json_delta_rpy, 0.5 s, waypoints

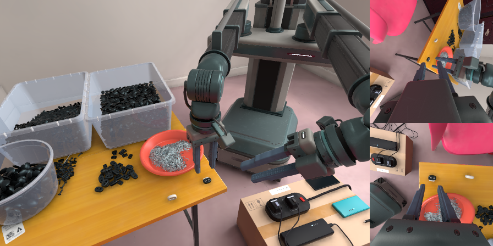R 853 10 666, 0 0 -100, 77 -64 1, 32. L 888 134 746, 11 -74 -66, 7 -66 75, 28. Camera 1203 170 1102, -68 -42 -60, -48 87 -6

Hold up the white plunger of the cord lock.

{"right": {"position": {"x": 0.9, "y": 1.0, "z": -2.7}, "rotation": {"roll": 0.0, "pitch": 0.0, "yaw": -0.2}}, "left": {"position": {"x": 0.2, "y": 0.2, "z": -2.8}}}
